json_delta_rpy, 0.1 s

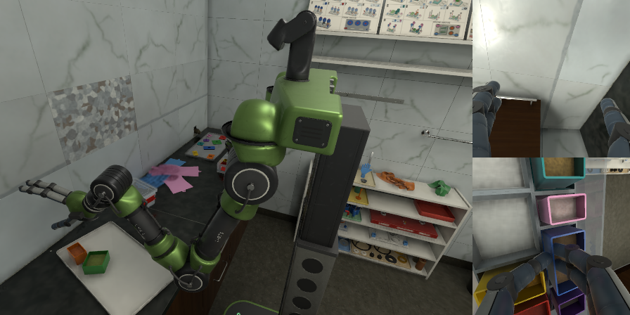R 410 -738 49, -35 0 -94, -94 4 35, 0, tips 0 -8 145, 12 8 147, -12 8 147. L 615 358 400, 96 26 -14, -11 -13 -98, 126, tips 0 75 145, 12 -74 147, -12 -74 147. Base. Camera -29 710 866, 26 -85 -46, -95 -32 6

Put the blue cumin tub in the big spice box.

{"right": {"grip": 0.03, "thumb": {"thumb_x": 0.0, "thumb_y": -1.8, "thumb_z": -0.3}, "index": {"index_x": 0.0, "index_y": 1.9, "index_z": -0.2}, "middle": {"middle_x": 0.0, "middle_y": 1.5, "middle_z": -0.2}}}
